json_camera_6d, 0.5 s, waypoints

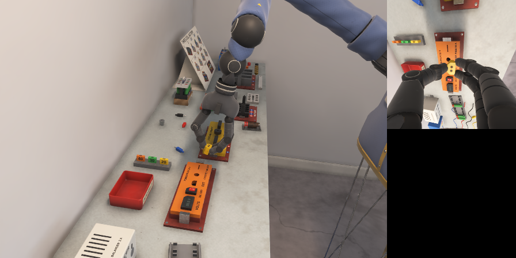R 49 50 1035, -23 89 39, 94 31 -15, 13, tips 0 -19 175, 15 17 178, -15 16 178. Base. Camera 670, 4 -88 -47
{"arm": {"position": [0.049, 0.050, 1.035], "rotation": [0.254, -0.334, 0.908, 0.939, 0.310, -0.148], "gripper": 0.013, "thumb": [0.000, -0.019, 0.175], "index": [0.015, 0.017, 0.178], "middle": [-0.015, 0.016, 0.178]}, "base": [0.000, 0.000, 0.000]}

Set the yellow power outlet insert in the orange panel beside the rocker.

{"arm": {"position": [0.005, 0.125, 1.005], "rotation": [0.187, -0.457, 0.869, 0.982, 0.095, -0.161], "gripper": 0.000, "thumb": [0.000, 0.003, 0.165], "index": [0.015, -0.001, 0.170], "middle": [-0.015, -0.001, 0.170]}, "base": [0.000, 0.000, -0.001]}
